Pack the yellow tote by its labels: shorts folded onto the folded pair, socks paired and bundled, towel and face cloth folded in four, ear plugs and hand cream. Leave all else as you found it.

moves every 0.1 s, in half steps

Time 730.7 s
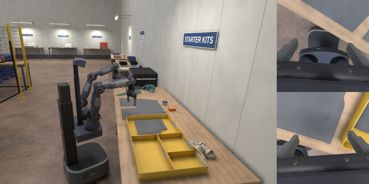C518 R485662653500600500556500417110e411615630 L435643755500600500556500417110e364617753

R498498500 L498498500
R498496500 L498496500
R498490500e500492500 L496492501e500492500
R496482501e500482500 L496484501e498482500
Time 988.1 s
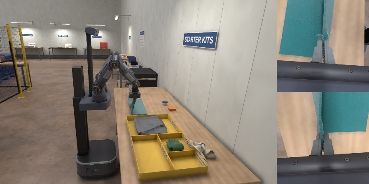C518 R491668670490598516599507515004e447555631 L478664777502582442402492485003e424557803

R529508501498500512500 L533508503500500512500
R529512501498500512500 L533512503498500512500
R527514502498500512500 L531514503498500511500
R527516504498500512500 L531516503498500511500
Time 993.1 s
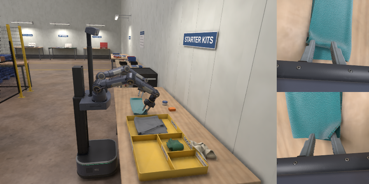C518 R519689673455589511589544514035e482595645 L508685781473574438411456486034e460600799

hold
R498498500500500500507 L498498500500500500507
R498494500 L498496502
R502488498500500500503 L501490504500500500503
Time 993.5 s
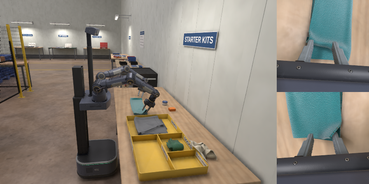C518 R519689673455589511589544514044e482595645 L508685781473574438411456486044e460600799

R506478497 L502480510
R510466498 L505468517
R514454498 L508460523
R517446495500500500505 L510454525500500500505
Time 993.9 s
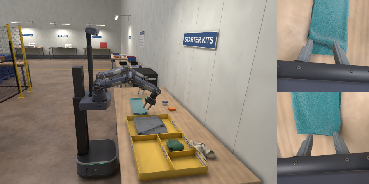C518 R522681672455589511589544514049e481593646 L510678786473574438411456486049e459599799

R519442495 L510450527
R515450495 L508454523
R510466496 L503468516
R504480497 L501482508
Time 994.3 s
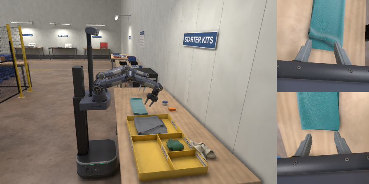C518 R525671671455589511589544514050e480591647 L512670790473574438411456486049e459598800

hold
L498498500
hold
hold
R496498503500502498500
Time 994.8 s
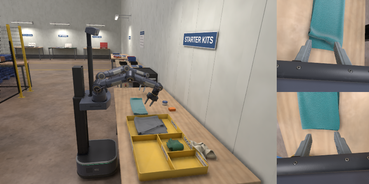C518 R525671671455588511589544514050e480591647 L512669790473574438411456486049e459599800

R495498507498506498503
R494496513496510499500
R491494520495516497504
R486494527495520495500
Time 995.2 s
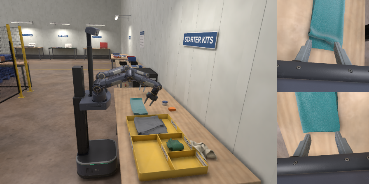C518 R525671674457589512590543506054e479588647 L512669790473574438411456486049e459599800

R485494533493524495503
R484496537491528495500
R484496539491530495500
R482496539493530493500
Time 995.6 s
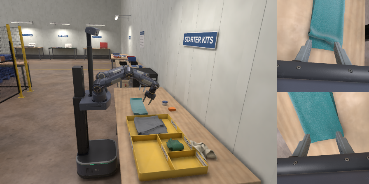C518 R521670682463592514591539485057e477582649 L512669790473574438411456486049e459599800

R482496537493530493504
R482496537491530495500
R482498537491530495500
R482498537491528493500
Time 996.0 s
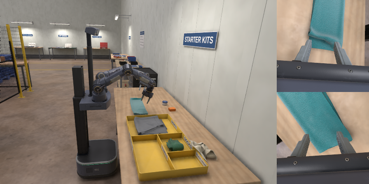C518 R518670691471594516586533462061e473575652 L512669791473574438411456486049e459599800

R482498537491530493505
R482498537493530493500
R482500537493528495500
R482502537491528495500
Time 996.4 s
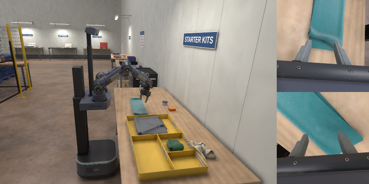C518 R514670699478596515577526441066e470569657 L512669791473574438411456486049e459599800

R480504540491530493504
R480508538493530493500
R479512536493528495503
R479516536491530495500
